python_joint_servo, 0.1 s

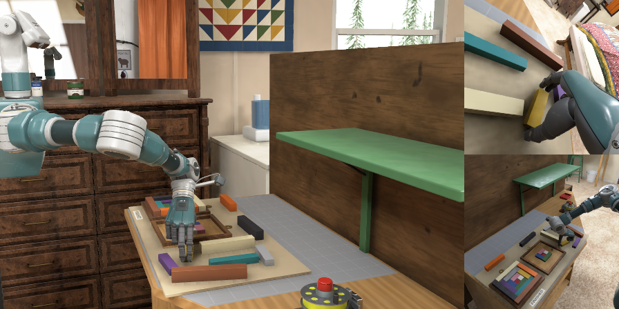R joints 94 49 -120 102 76 -100 164, 466 -302 30, 0 0 -100, -33 -94 0, 84, tips 15 -3 124, 24 96 125, 7 97 125, -10 41 66, -21 39 59. Torso joints 660. Base. Camera 198 -1480 517, 31 93 -19, 95 -32 -1
arm.servo_j([1.648, 0.860, -2.086, 1.785, 1.329, -1.738, 2.863])
arm.gripper.move(0.084)
arm.move_thumb(0.015, -0.003, 0.124)
arm.move_index(0.024, 0.096, 0.125)
arm.move_middle(0.007, 0.097, 0.125)
arm.move_ring(-0.010, 0.041, 0.066)
arm.move_little(-0.021, 0.039, 0.059)
torso.move(0.660)
base.move(0.000, 0.000, 0.000)

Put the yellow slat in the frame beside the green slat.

arm.servo_j([1.646, 0.861, -2.086, 1.786, 1.326, -1.736, 2.864])
arm.gripper.move(0.077)
arm.move_thumb(0.015, 0.001, 0.124)
arm.move_index(0.024, 0.091, 0.125)
arm.move_middle(0.007, 0.092, 0.125)
